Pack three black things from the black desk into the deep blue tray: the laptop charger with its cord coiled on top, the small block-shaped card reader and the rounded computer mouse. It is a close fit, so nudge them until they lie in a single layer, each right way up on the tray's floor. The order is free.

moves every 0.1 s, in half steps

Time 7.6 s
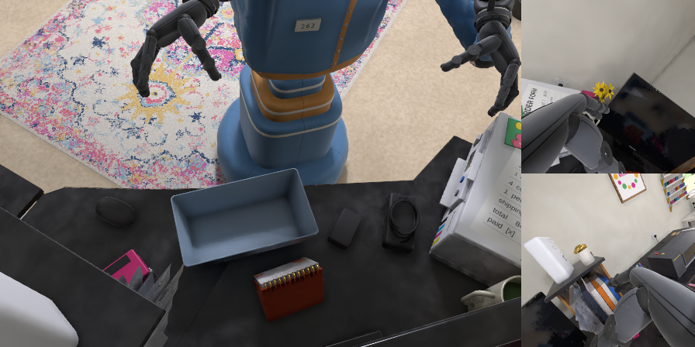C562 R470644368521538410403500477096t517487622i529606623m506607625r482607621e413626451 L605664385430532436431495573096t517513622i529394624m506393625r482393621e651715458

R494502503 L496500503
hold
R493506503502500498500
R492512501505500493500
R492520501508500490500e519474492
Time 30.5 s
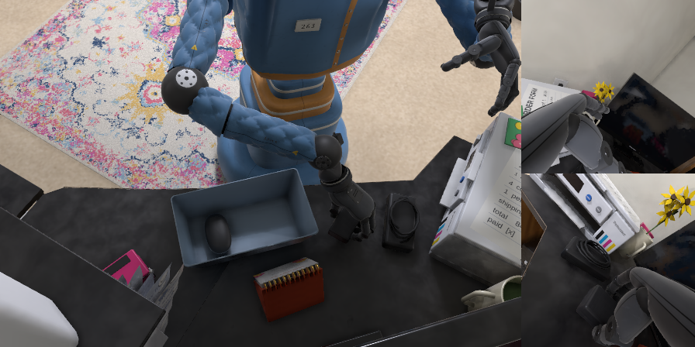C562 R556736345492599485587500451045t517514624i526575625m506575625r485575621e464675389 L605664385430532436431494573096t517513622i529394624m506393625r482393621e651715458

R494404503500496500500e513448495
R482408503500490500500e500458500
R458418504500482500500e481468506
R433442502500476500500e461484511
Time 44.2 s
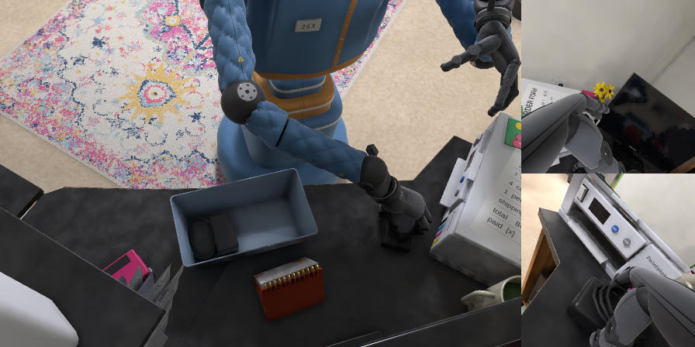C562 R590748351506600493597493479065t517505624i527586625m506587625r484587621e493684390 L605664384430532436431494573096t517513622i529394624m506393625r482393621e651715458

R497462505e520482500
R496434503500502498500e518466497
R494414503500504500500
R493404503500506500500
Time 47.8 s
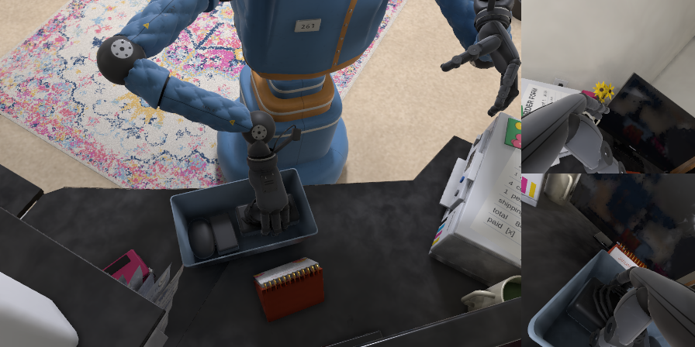C562 R513740349496600492527493404064t518505624i527586625m506586624r484587621e433669402 L605665385430532436431494573096t517513622i529394624m506393625r482393621e651715458

R494528499e520512486
R494526501e522512486
R494528503e522512486
R496524503e524508485
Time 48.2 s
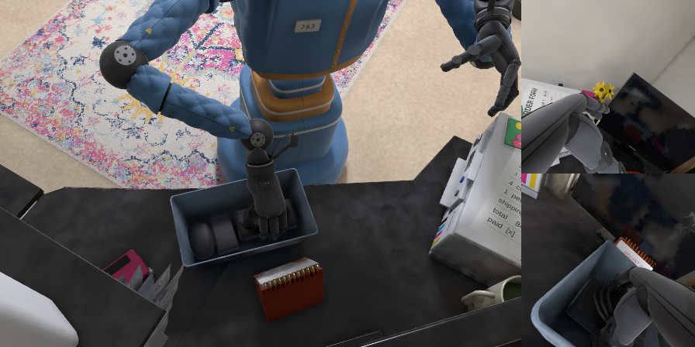C562 R512746349496600492527493404064t518505624i527586625m506586624r484587621e434672401 L605664384430532436431494573096t517513622i529394624m506393625r482393621e651715458

R496514503t501527497
hold
hold
R496502503t500521499i499489500m500493499
Rt500507500i500496500m500498500r500499500
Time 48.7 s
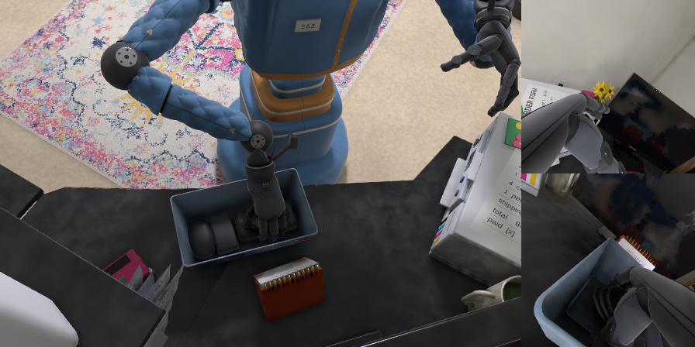C562 R512747349496600492527493404064t517505624i527586625m506586624r484587621e434673401 L605665384430532436431494573096t517513622i529394624m506393625r482393621e651715458

Rt500499500i500501500m500501500r500501500
Rt500499500i500501500r500502500
Rt500499500i500502500m500502500r500502500
Rt500499500i500503500m500503500r500503500
Rt500495500i501506500m500507500r499506500
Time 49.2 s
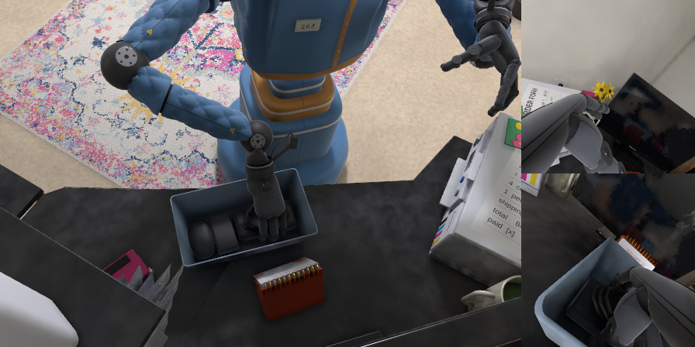C562 R512747349496600492527493404071t517502624i527589625m506589625r484590621e434673401 L605664385430532436431494573096t517513622i529394624m506393625r482393621e651715458

Rt500494500i501507500m500507500r499507500
Rt500496500
Rt500499500i500502500
R498500500t500501500
R498486500
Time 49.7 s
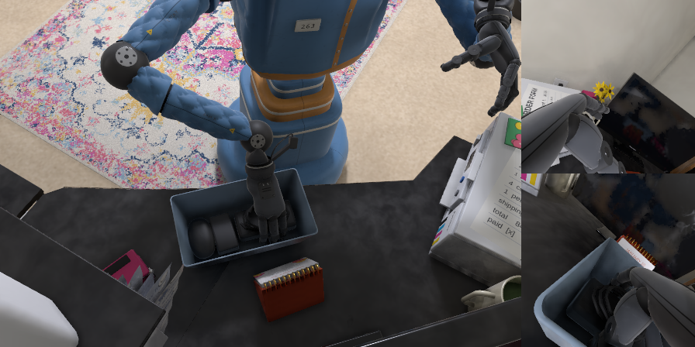C562 R512747348496600492527493404082t517497624i528595625m506595625r483596621e434672401 L605665384430532436431494573096t517513622i529394624m506393625r482393621e651715458

R498468502
R496446503
R496426503
R496414503
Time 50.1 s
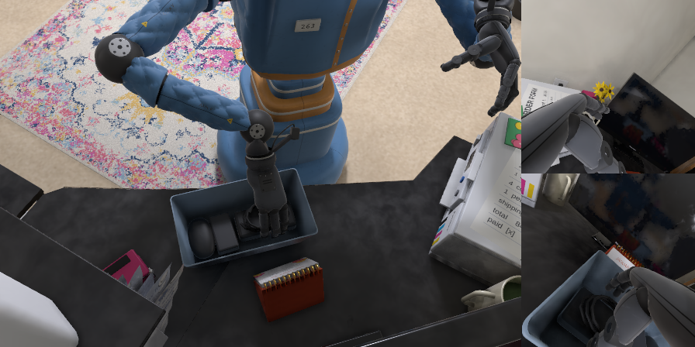C562 R512735349496600492527493404081t517498624i528595625m506596625r483596621e432668403 L605664384430532436431494573096t517513622i529394624m506393625r482393621e651715458

R496410503498498500500e509454496
R489408506496500499500
R480410512491500498500
R463420521481500497500
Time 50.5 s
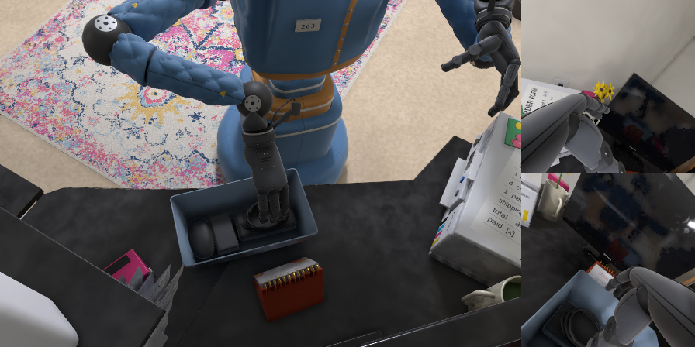C562 R510714350497599488528489405081t517498624i528595625m506596625r483596621e427660407 L605665384430532436431494573096t517513622i529394624m506393625r482393621e651715458

R448430528475500495500
R441436531470498493500
R439440534468498494500
R441444533471500495500
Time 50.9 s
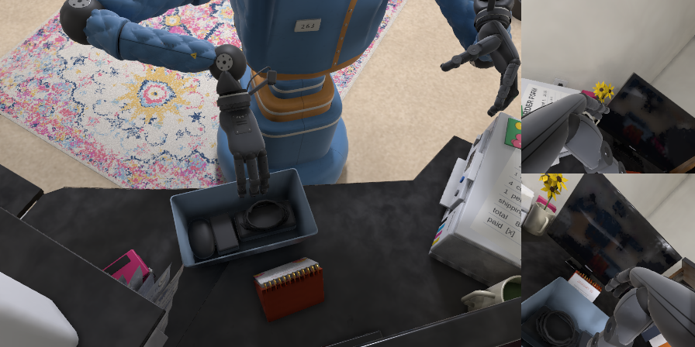C562 R498698356502594466528466410081t517498624i528595625m506596625r483596621e413662422 L604664385430532436431494573096t517513622i529394624m506393625r482393621e651715458

R447450530473500495500
R457462522479500496500
R470476516487500498500
R485490507494500499500
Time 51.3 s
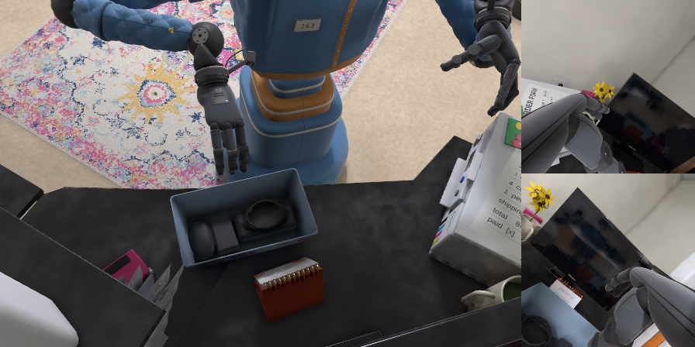C562 R489689360504587451526451417081t517498624i528595625m506596625r483596621e405666436 L605664385430532436431494573096t517513622i529394624m506393625r482393621e651715458

R493498503
hold
hold
hold
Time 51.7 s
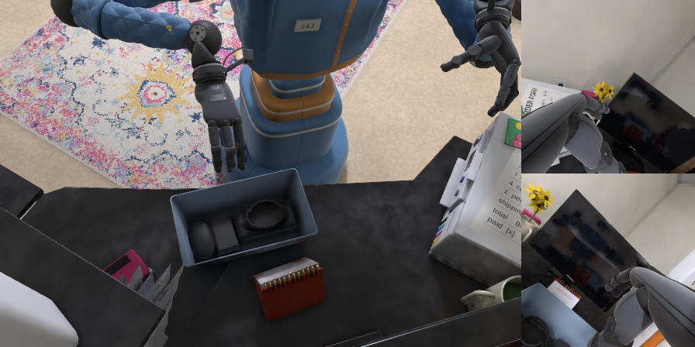C562 R489688360504586450526451417081t517498624i528595625m506596625r483596621e405666437 L605665384430532436431494573096t517513622i529394624m506393625r482393621e651715458

hold
hold
hold
hold
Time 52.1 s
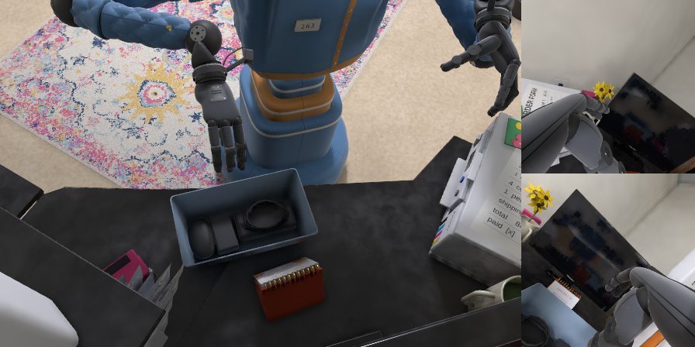C562 R489688360504586450526451417081t517498624i528595625m506596625r483596621e405666437 L605664384430532436431494573096t517513622i529394624m506393625r482393621e651715458

hold
hold
hold
hold
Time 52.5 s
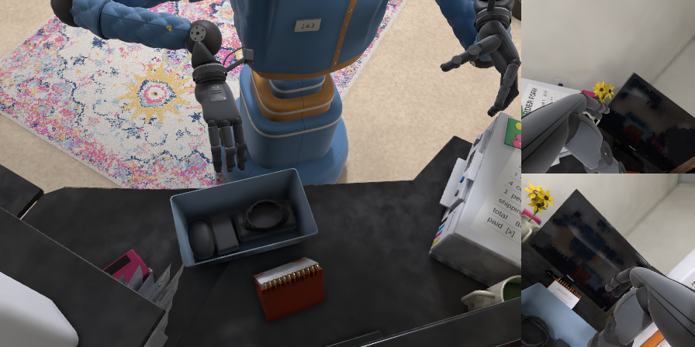C562 R489688360504586450526451417081t517498624i528595625m506596625r483596621e405666437 L604664384430532436431494573096t517513622i529394624m506393625r482393621e651715458

done
